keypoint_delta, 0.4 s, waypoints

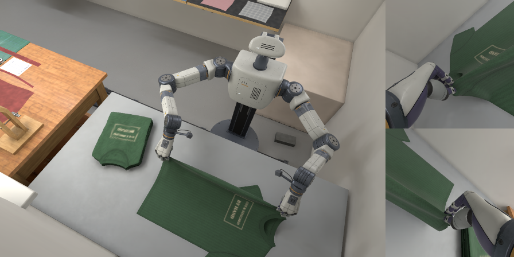R -93 1162 560, 0 100 0, -42 0 -91, 0, tips 15 37 125, 22 50 126, 6 49 126, -12 47 121, -27 49 109. L 464 1162 298, 0 100 0, 42 0 91, 0, tips 16 -36 125, 22 -52 126, 2 -50 125, -12 -47 121, -28 -49 109. Base. Camera 1299, 3 84 54, 100 -4 0

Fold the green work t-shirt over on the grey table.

R497482493t506542476i496475487m499487493r500500500l500501500 L497482493t506455475i496527486m503512493r500499501l500499500
